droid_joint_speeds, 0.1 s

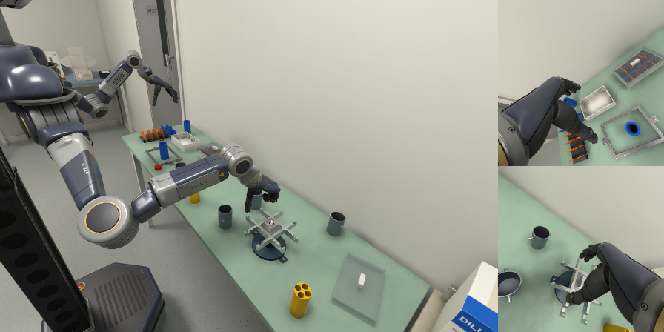R joints 78 63 -71 78 64 -63 -5, 527 -484 160, 1 3 -100, 100 -5 1, 84, tips 15 -2 125, 23 96 125, 6 96 125, -10 41 66, -21 39 59. L joints 48 61 -43 96 43 -98 15, 546 301 292, 0 0 -100, -100 0 0, 96, tips 15 12 123, 21 -106 124, 4 -106 125, -13 -107 122, -28 -104 102. Torso joints 642. Base. Camera 100 -908 657, 56 65 -51, 77 -63 5

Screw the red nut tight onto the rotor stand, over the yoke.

[-0.01, 0.15, 0.12, 0.13, 0.06, -0.21, 0.12, 0.35, 0.000, 0.022, 0.000, 0.000, -0.026, 0.000, 0.000, -0.021, 0.000, 0.000, 0.000, 0.000, 0.000, 0.000, 0.000, 0.00, 0.00, 0.00, 0.00, 0.00, 0.00, 0.00, 0.00, 0.000, 0.000, 0.000, 0.000, 0.000, 0.000, 0.000, 0.000, 0.000, 0.000, 0.000, 0.000, 0.000, 0.000, 0.000, 0.000, 0.000, 0.000, 0.00]
